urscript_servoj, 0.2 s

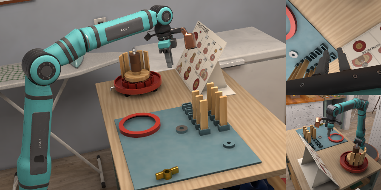R joints -26 10 77 -5 88 47, 713 302 202, 10 -4 -99, 35 94 0, 21. Base. Camera 486 -1266 820, 5 90 -43, 99 -11 -11
servoj([-0.4584, 0.1818, 1.3423, -0.0792, 1.5358, 0.8128])
rq_move(206)
set_base([0.000, 0.000, 0.0000])

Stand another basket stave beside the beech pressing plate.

servoj([-0.3259, 0.1690, 1.3669, -0.0358, 1.5366, 0.5146])
rq_move(199)
set_base([0.000, 0.000, -0.0001])
